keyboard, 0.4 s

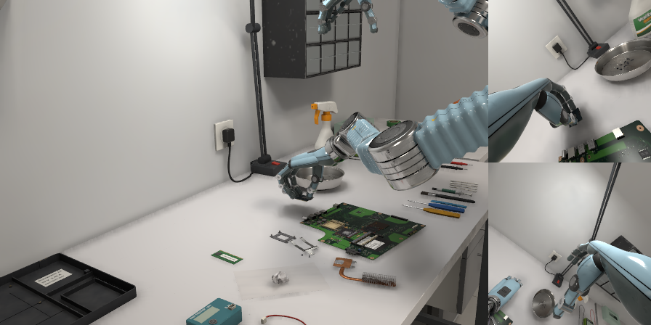R 248 32 1240, 0 100 0, -79 0 61, 108, tips 16 23 126, 25 155 127, 7 155 127, -11 156 122, -28 156 103. L 137 441 1210, 0 100 0, 77 0 -63, 19, tips 16 -72 126, 25 -107 127, 7 -109 127, -11 -105 123, -27 -108 106. Camera 491, -1 28 96, 100 4 0

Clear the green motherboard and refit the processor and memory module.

R> s1 L> d37 r13 s75 e4 x15
